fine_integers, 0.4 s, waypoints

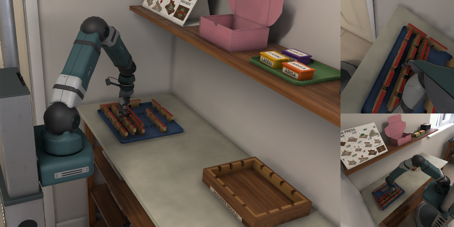R 406 333 65, -18 -58 -80, 24 76 -60, 96, tips 15 -36 107, 24 128 108, 1 133 105. Base. Camera -214 -1279 908, 42 80 -42, 89 -45 5
40590,33287,6462,-4321,-28566,9604,9600,1487,-3577,10660,2373,12803,10792,119,13257,10523,0,0,0

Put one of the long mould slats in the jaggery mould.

41818,32977,6815,-1890,-29315,9860,9600,1494,-3580,10696,1800,13363,10259,724,12581,10932,-46,0,1
